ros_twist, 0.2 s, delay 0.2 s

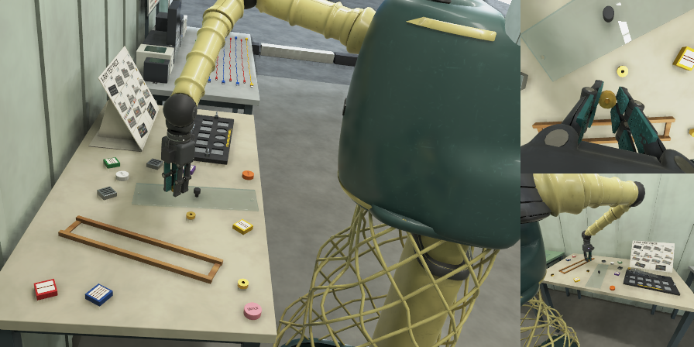R 614 38 118, 0 0 -100, -91 42 0, 25. Base. Camera 232 1157 835, 12 -87 -48, -97 -20 13

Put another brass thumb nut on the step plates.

twist: {linear: {x: 0.073, y: -0.227, z: -0.001}, angular: {x: 0.03, y: 0.00, z: 0.85}}
gripper: {position: 0.012}
cmd_vel: {linear: {x: 0.000, y: 0.000}, angular: {z: 0.00}}
